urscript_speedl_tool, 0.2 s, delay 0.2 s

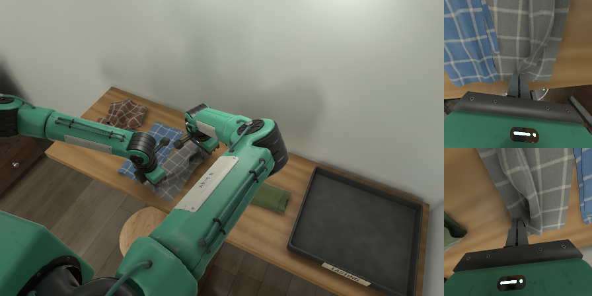R -58 910 646, 5 100 3, -73 1 69, 2. L -226 903 515, 1 100 0, 73 -1 -68, 2. Base. Camera 927, 0 80 60, 100 0 0

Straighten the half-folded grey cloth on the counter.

speedl(in_tool([0.000, 0.000, 0.000, 0.00, 0.00, 0.00]), a=5) # right
rq_move(250) # right
speedl(in_tool([0.000, 0.000, 0.000, 0.00, 0.00, 0.00]), a=5) # left
rq_move(215) # left
set_base([0.000, 0.000, 0.00])
